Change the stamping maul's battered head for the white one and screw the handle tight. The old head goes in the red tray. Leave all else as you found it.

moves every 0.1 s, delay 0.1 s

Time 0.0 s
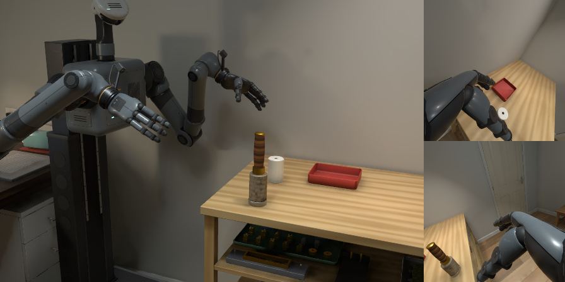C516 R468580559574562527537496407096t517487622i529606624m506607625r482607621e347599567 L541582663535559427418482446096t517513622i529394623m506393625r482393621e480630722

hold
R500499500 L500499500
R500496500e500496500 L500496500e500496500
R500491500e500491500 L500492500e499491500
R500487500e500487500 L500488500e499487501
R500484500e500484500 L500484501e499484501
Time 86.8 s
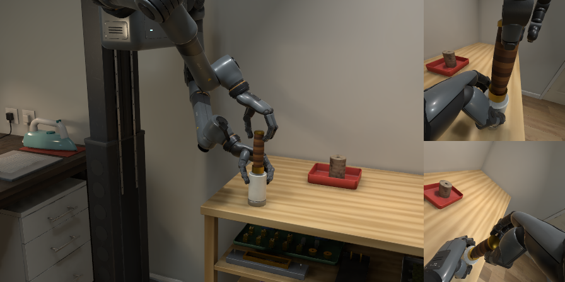C516 R541596590499600500597500474036t517520624i526573625m506572625r485573621e474497537 L542631591511574433401501484048t517485623i526421625m506419625r485427621e490566699

R499499501501441500500e491478493 Li500517497r498501500
R499499500501442500500 Li500517497r498501500
R499499500501442500500 Li500517497r498501500
R499499500501442500500 Li500517497r498501500
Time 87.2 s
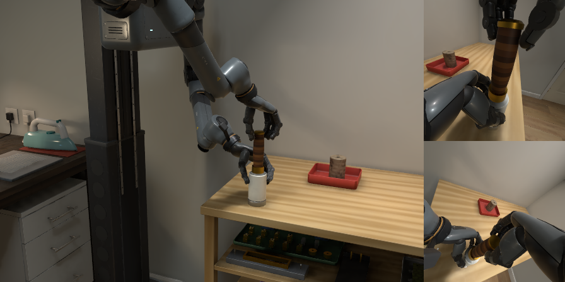C516 R541596590500600500583500556035t517521624i526573625m506572625r485573621e471489534 L542631591511574433401501484048t517485623i526421625m506419625r485427621e490566699

R498499500500442500500 Li500517497r498501500
R498499500500442501500 Li500517497r498501500
R498500500500442501500 Li500517497r498501500
R499500501500442501500 Li500517497r498501500
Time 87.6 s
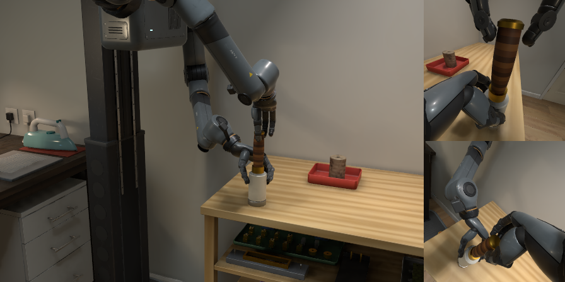C516 R541596591501600500511500599035t517521624i526573625m506572625r485573621e480488541 L542631591511574433401501484048t517485623i526421625m506419625r485427621e490566699

R499499501500442501500e528522535 Li500517497r498501500
R498499500499442501500 Li500517497r498501500
R498500499499443501500e522519539 Li500517497r498501500
R499499500499444501500 Li500517497r498501500
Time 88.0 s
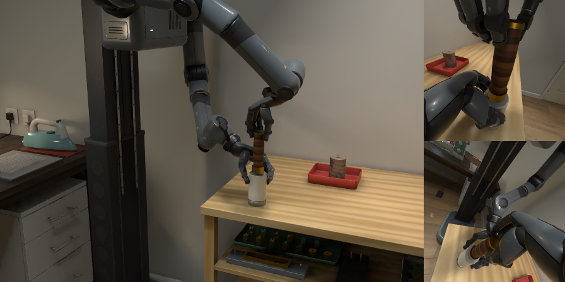C516 R542596592501600501432500574035t517521624i526573625m506572625r485573621e492496556 L542631591511574433401501484048t517485623i526421625m506419625r485427621e489566699

R498499499499454501500e511512527 Li500517497r498501500
R498499499498467501500 Li500517497r498501500
R498500498498482501500 Li500517497r498501500
R499499498499493501500e501503503 Li500517497r498501500
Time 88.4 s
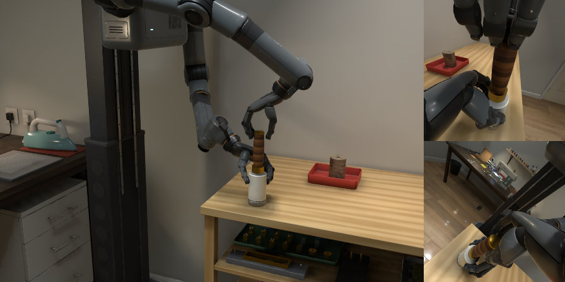C516 R541596592501600501403500523035t517521624i526573625m506572625r485573621e497502568 L542631591511574433401501484048t517485623i526421625m506419625r485427621e490565699

Li500517497r498501500
Li500517497r498501500
Rt500503500i500497500m500497500r500498500 Li500517497r498501500
R499500499500501500500t500505500i500495500m500495500r500496500 Li500517497r498501500
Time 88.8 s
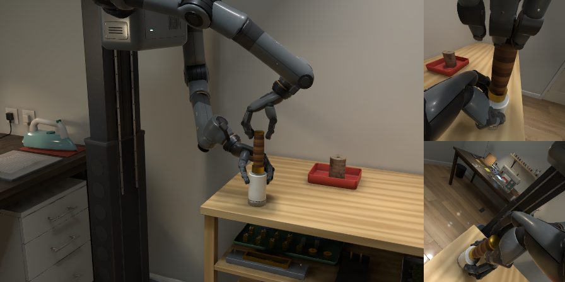C516 R541596592500600500402500520035t517521624i526573625m506572625r485573621e498502569 L542631591511574433401501484048t517485623i526421625m506419625r485427621e489566699

R499500499500502500500t500505500m500495500r500496500 Lt504470493i500517497r498501500
R499500499500502500500t500504500i500495500m500495500r500496500 Li500517497r498501500
R499500499500502500500t500504500i500495500m500495500r500496500 Li500517497r498501500
R500500499500504500500t500499500i500495500m500494500r500496500 Lt503470493i500517497r498501500
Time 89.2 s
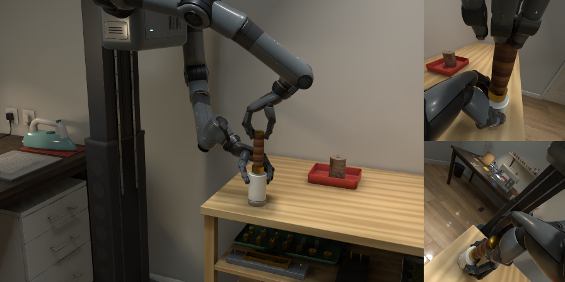C516 R541596591500600500403500523025t517525624i525567625m506567625r486568621e497502568 L542631591511574433401501484048t517485623i526421625m506419625r485427621e489566699

R500500500500508500500t501505499i500497499m500498499r501493500 Li500517497r498501500
R500500499500517500500t502517495i499492497m500496497 Li500517497r498501500
R500500499500528500500t503528491i499488496m500494497 Li500517497r498501500
R500500499500540500500t504529490i499486495m500492497 Li500517497r498501500
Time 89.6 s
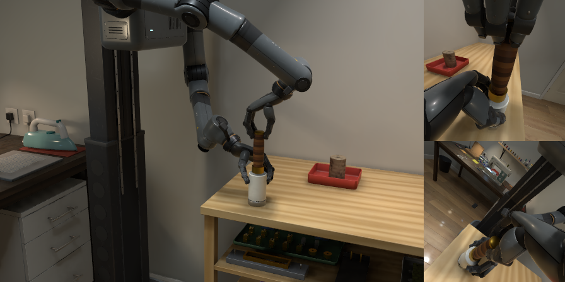C516 R541596591500600500409500542022t516527623i525565624m506566625r486561621e496503565 L542631591511573433401501484048t517485623i526421625m506419625r485427621e490566699

R499500499500548500500i499485495m500490497r500499500 Li500517497m500511498r498501500
R499500499501552500500i499484495 Li500517497r498501500
R499500499501552499500e469490460 Li500517497r498501500
R499500499500552499500 Li500517497r498501500
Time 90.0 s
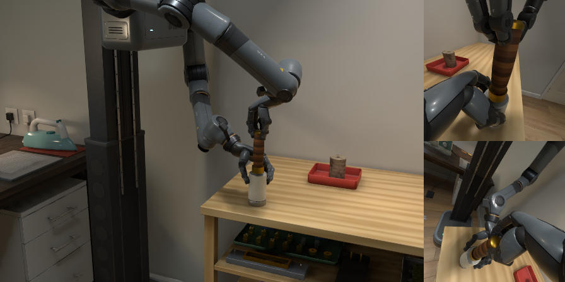C516 R541596591499600500460500592021t515528623i525565624m506566625r486560621e487502550 L542631591511574433401501484048t517485623i526421625m506419625r485427621e489566699

R499500499500553500500 Li500517497r498501500
R499500499500553500500 Li500517497r498501500
R499501499500553499500 Li500517497r498501500
R499501499500553499500 Li500517497r498501500
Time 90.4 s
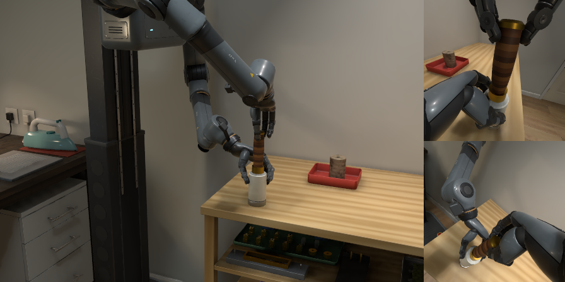C516 R541596591499600500538501592021t515529623i525566625m506566625r486560621e474496537 L542631591511574433401501484048t517485623i526421625m506419625r485427621e490566699

R499501499500553500500 Li500517497r498501500
R500501500500553500500 Li500517497r498501500
R500500499499553500500e525470521 Li500517497r498501500
R500500498499552499500t506526491m500489496e516491513 Li500517497r498501500
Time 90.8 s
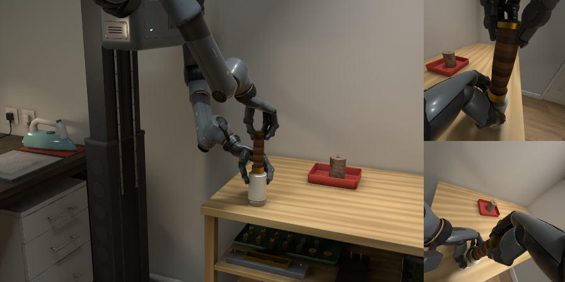C516 R541596591500600502593500537021t515529623i525565625m506566625r486560621e474484537 L542631591511574433401501484048t517484623i526421625m506419625r485427621e490566699

R499500497498552500500e507517505 Li500517497r498501500
R497501497498553501500 Li500517497r498501500
R497501498498553501500 Li500517497r498501500
R499501500499552501500e520525520 Li500517497r498501500
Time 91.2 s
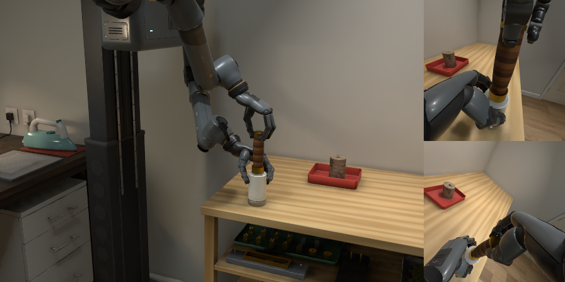C516 R540596590500600501591500459021t517528623i525566625m506566625r486560621e479487541 L541631591511574433401501484048t517485623i526421625m506419625r485427621e489566699

R500501500499552501500e520525523 Li500517497r498501500
R500501500499553501500 Li500517497r498501500
R499501500499553501500e515527523 Li500517497r498501500
R499501500499552500500 Li500517497r498501500
